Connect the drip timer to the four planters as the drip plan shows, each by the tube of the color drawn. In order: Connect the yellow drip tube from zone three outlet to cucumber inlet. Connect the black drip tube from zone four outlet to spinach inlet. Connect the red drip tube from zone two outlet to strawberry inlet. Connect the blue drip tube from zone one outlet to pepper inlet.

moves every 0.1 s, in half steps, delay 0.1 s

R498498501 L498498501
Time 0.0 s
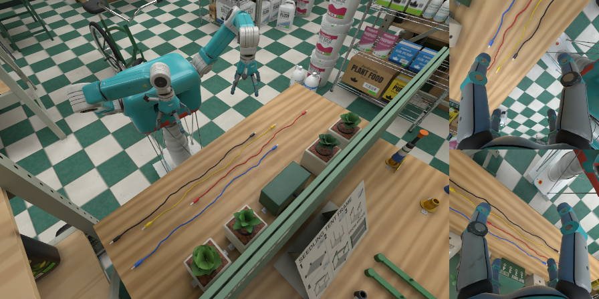C553 R442662408501600500582499557126t500427623i572500623m500572623r428500623e371623401 L519653449500600500418500443126t500573623i573500623m500427623r427500623e510615519

B501500505
B503500518
L500498503 B506500537
R501496504 B508501552
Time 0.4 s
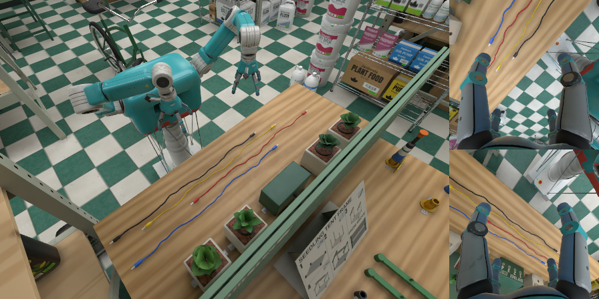C553 R447662409501600500579499561126t500427623i572500623m500572623r428500623e377623398 L521653454500600500421500439126t500573623i573500623m500427623r427500623e509615523

L503498503 B509503560
R503498500 L501498502 B510505562
B510507556
B508509542
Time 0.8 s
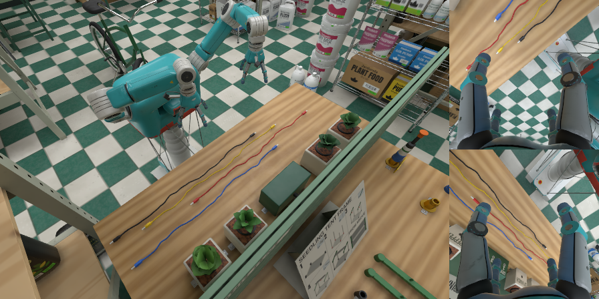C553 R467662415501600500566499575126t500427623i572500623m500572623r428500623e399623391 L531653474500600500434500425126t500573623i573500623m500427623r427500623e504615540

R497498500 B506511526
L496496498 B503513513
R496496501 L496496498 B506514503
B517514501
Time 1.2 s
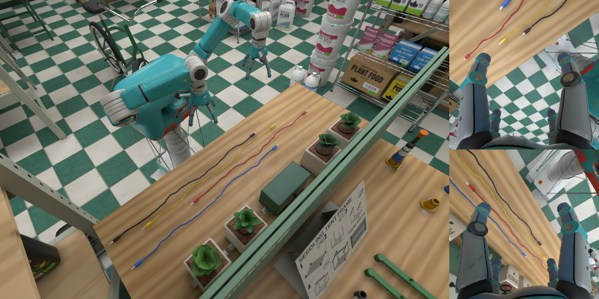C553 R472662417501600500561499579126t500427623i572500623m500572623r428500623e407623389 L532653480500600500439500421126t500573623i573500623m500427623r427500623e503615544

B532514494
B545512484
B554511480
B558510479
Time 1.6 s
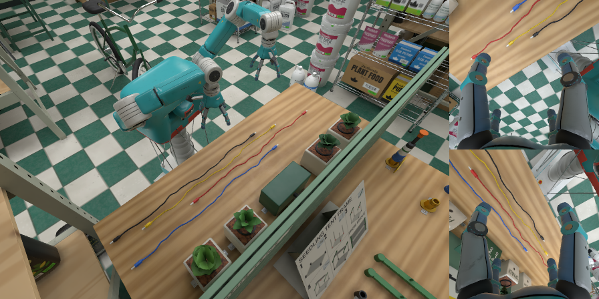C553 R489663408501600500559499581126t500427623i572500623m500572623r428500623e424623379 L548653473500600500441500419126t500573623i573500623m500427623r427500623e516615536

B559509478
B555508477
R497498500 B547507477
B534507477
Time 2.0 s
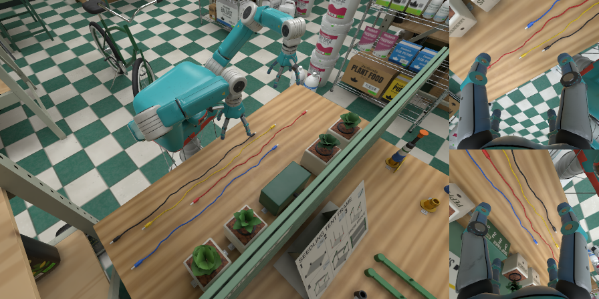C553 R507663395501600501559499581126t500427623i572500623m500572623r428500623e442623366 L566653460500600500442500419126t500573623i573500623m500427623r427500623e533615524

R491494505 B519507476
B510507470
B512505468
B517504460
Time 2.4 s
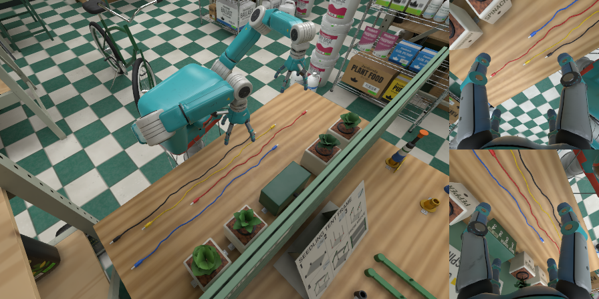C553 R507662389501600500563499578126t500427623i572500623m500572623r428500623e442623362 L570652450500600499437500422126t500573623i573500623m500427623r427500623e541615516

B518504452
L499498496 B513503458
L494494502
hold
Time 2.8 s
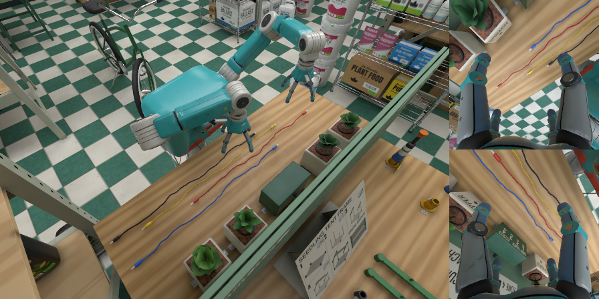C553 R505663380501600501570499572126t500427623i572500623m500572623r428500623e436623360 L572653435500600500431500428126t500573623i573500623m500427623r427500623e549615503

hold
hold
L502500499
hold
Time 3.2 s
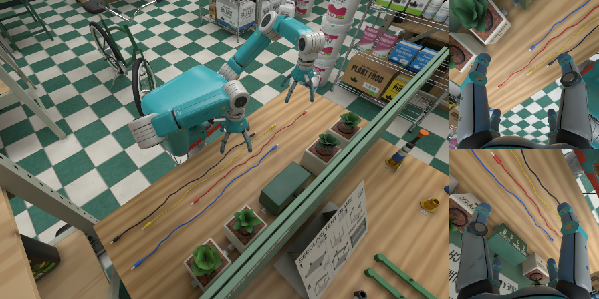C553 R505663380501600500570499572126t500427623i572500623m500572623r428500623e436623360 L572653436500600500431500428126t500573623i573500623m500427623r427500623e550615503

R498496504
hold
hold
hold
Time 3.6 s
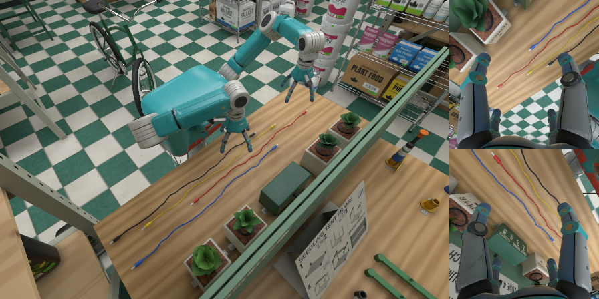C553 R505662380501600500570499572126t500427623i572500623m500572623r428500623e437623360 L572653436500600500431500428126t500573623i573500623m500427623r427500623e550615503

R495498497500504500500t500507500i494500500m500494500r506500500 L495504497494494505500t500493500i493500500m500507500r507500500e512510505 B500500500
R489502491500508500500t500512500i488500500m500488500r512500500 L492510488486488512500t500488500i488500500m500512500r512500500
R488504486500510500500t500511500i489500500m500489500r511500500 L490516482482480519500t500489500i489500500m500511500r511500500
R484506482500512500500t500509499i490500499m500490499r510500499 L484518479477474525500t500491500i489500500m500511500r511500500
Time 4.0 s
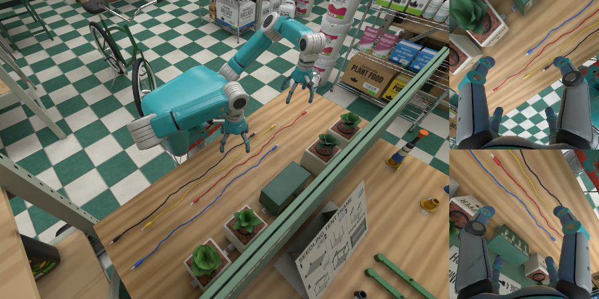C553 R503663379501600500573499568110t500438624i562500624m500562624r438500624e435624359 L571655433492599491437488423111t500562623i562500624m500438624r438500624e553618505

R480506480497516500500t500506500i490500500m500490500r510500500 L482516476475468530500t500494500i489500500m500511500r511500500
R477508477497518500500t500505500i489500500m500489500r511500500 L483512475475466532500t500495500i489500500m500511500r511500500
R475510474500520500500t500505500i488500500m500488500r512500500 L482508473477466534500t500495500i489500500m500511500r511500500
R471512470500522500500t500506500i489500500m500489500r511500500 L482504473476464537500t500494500i489500500m500511500r511500500
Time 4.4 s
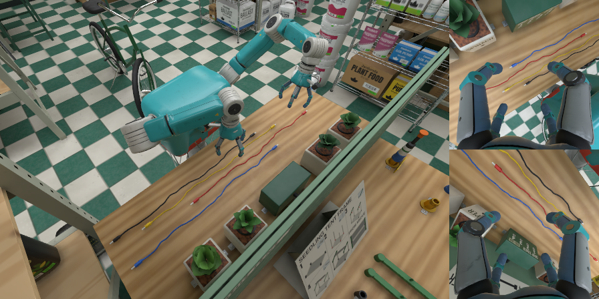C553 R498666373501600500583500556088t500446623i548500623m500548623r452500623e429624355 L566659426472590467468459415089t500554624i548500623m500452624r452500624e557622511

R467514468498524501500t500507500i489500500m500489500r511500500e463500485 L485502474478464535500t500493500i489500500m500511500r511500500
R465514469498526501500t500508500i488500500m500488500r512500500 L489498475481464536500t500492500i488500500m500512500r512500500
R465514469497526500500t500509500i488500500m500488500r512500500 L489496475482464537500t500491500i488500500m500512500r512500500
R465514469497526500500t500509500i488500500m500488500r512500500 L489494472482464537500t500491500i488500500m500512500r512500500
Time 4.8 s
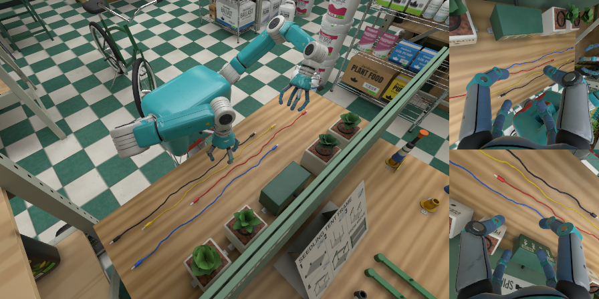C553 R492669366500600498591500542068t500455623i537500624m500537624r463500624e421625352 L564659421462577448500444417069t500546624i537500624m500463624r463500624e560626516

R465514469498526501500t500511500i487500500m500487500r513500500 L490492474484464536500t500489500i487500500m500513500r513500500
R464514471498526501500t500512500i492500500m500492500r508500500 L492492475484464536500t500488500i494500500m500506500r506500500
R464516471497526500500t500512500i494500500m500494500r506500500 L494492476485464537500t500487499i494500499m500506499r506500499
R465516472497524500500t500513500i496500500m500496500r504500500e461504492 L496490474486464539500t500487499i496500499m500504499r504500499
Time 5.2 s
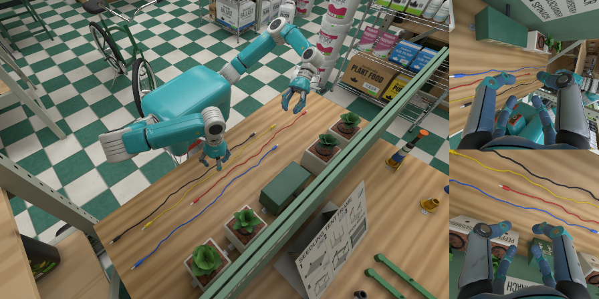C553 R483674359500600497598501521041t500470623i525500624m500525624r475500624e414627349 L562657413460556428542441431042t500530623i526500623m500474623r474500623e562630521

R465516472497524500500t500504499i492500498m500492498r508500498e461504495 L496490474486464539500t500494498i488500496m500512496r512500496
R462516472497526500500t500511496i480500492m500480492r520500492 L497490476486464539500t500498500i498500500m500502500r502500500
R463518474497526500500t500503499i496500498m500496498r504500498 L499490477486466539500t500496499i495500498m500505498r505500498
R463518474497526500500t500510497i490500495m500490495r510500495 L500490479488466540500t500487495i485500493m500515493r515500493
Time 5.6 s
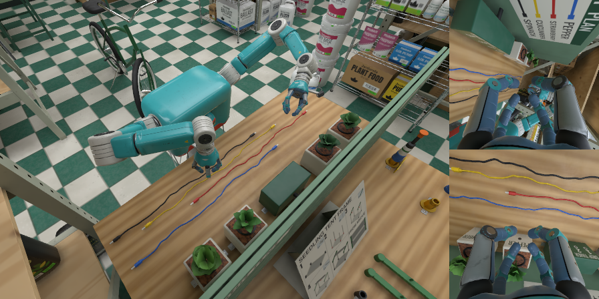C553 R477677353499600495600501505020t500479621i512500619m500512619r488500619e405628347 L562655408467540415570450449031t500525622i520500622m500480622r480500622e563632524

R463520474497526500500t500498502i510500504m500510504r490500504 L501492480489466542500t500500501i500500501m500500501r500500501
R465520475499526498500 L501490483489466542500t500495498i492500497m500508497r508500497
R465520475500526500500 L502490485490466540500t500505503i510500504m500490504r490500504
R463522476500526500500 L502490487490466540500
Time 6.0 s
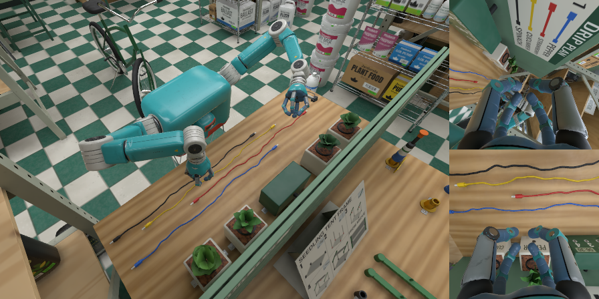C553 R469682348499600495599501485029t500478623i521500623m500521623r479500623e398632345 L563653404480524405593473474019t500519621i514500620m500487620r486500620e564634526

R465522478500524500500 L502492490490466540500
R465522478500524500500e466510498 L503492492490468543500
R465524478498526501500 L505490496490468543500i502500501m500498501r498500501
R463524479497526500500 L506492500492468542500e510518502
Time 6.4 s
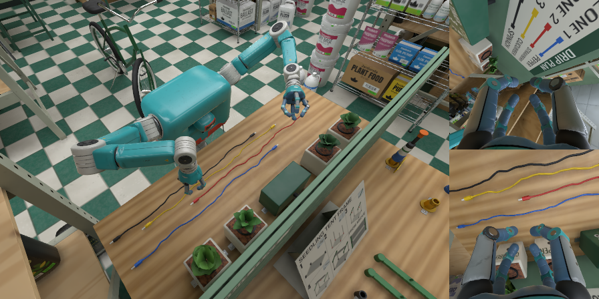C553 R462688343497600495594501466031t500477623i522500623m500522623r478500623e390634345 L565652402498514401600504499031t500522623i522500623m500478623r478500623e566636526

R462524481499526498500 L504494505493468541500e508516501
R463522482500526500500 L504494505494468542500
R463522482498526501500 L505492509493468543500
R463524482498526501500 L505496512494468545500
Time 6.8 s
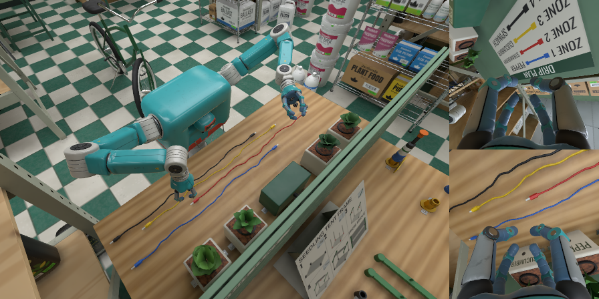C553 R454693338497600495586500449031t500477623i522500623m500522623r478500623e383639344 L567651403518511402591535521031t500522623i523500623m500477623r477500623e567638526

R463524482497526500500 L505500517496466544500
R461524483497526500500 L502502520497466542500
R460522485498524501500 L500504524497468542500
R461522486498524501500 L500508527500468543500
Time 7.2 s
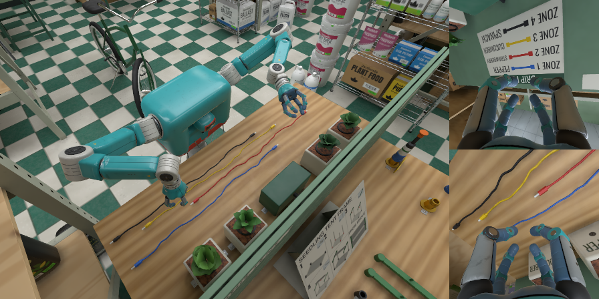C553 R445699335495600494575500433031t500477623i522500623m500522623r478500623e376643345 L568652407537518409567562539031t500522623i523500623m500477623r477500623e566637525

R464522486497526500500 L498512531500468543500
R461522486497526500500 L497516532501466544500
R463520488497526500500 L496522535503466543500e487482498
R464520489497526500500 L493526538504466541500
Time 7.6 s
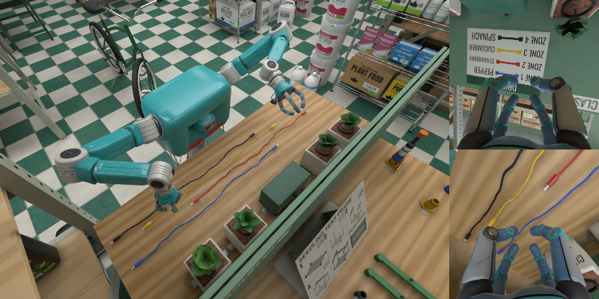C553 R437704332494600494560499420031t500477623i522500623m500522623r478500623e369648346 L568657414550533420533579553031t500522623i523500623m500477623r477500623e564634525

R462520491496524501500 L492532542506466543500
R462520491496524501500 L492536542507466542500
R464520489494526500500 L492542542509466540500
R462522491496526498500 L490548543509466540500
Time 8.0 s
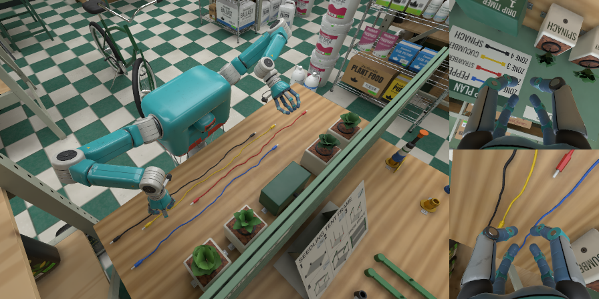C553 R429709329493599492544496410031t500477623i522500623m500522623r478500623e362653348 L566665424555553436493580560031t500522623i523500623m500477623r477500623e563632525

R464520492497524500500 L491552545509464540500
R465520494497524500500 L493556546510462539500
R468520494496524501500 L494560545513464539500e502500496
R469518495497522500500 L493564543513464539500e505502496
